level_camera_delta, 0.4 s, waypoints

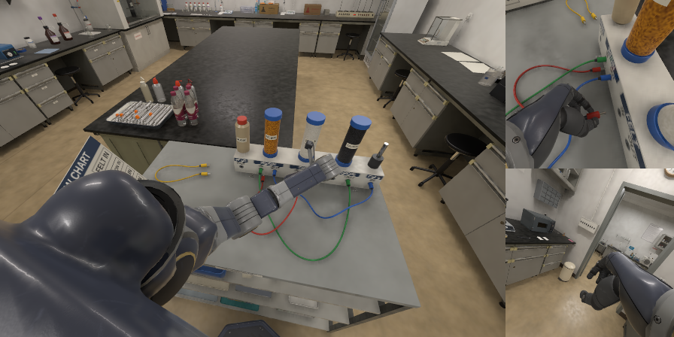R 524 432 -292, 35 84 -42, 17 -50 -85, 15, tips 15 26 124, 15 69 126, 7 43 74, -10 40 66, -22 39 59. L 181 634 529, 31 82 48, 93 -36 1, 3, tips 18 -35 124, 16 -60 125, 7 -45 62, -10 -43 56, -22 -42 51. Base. Head 39 46. Camera 693, 0 72 69, 100 0 0

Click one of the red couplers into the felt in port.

R500500500500500500501t500500501i500500500m500500500r500500500l500500500 L501512510500500500497t501488496i502511496m500500500r500500500l500500500 B500500500
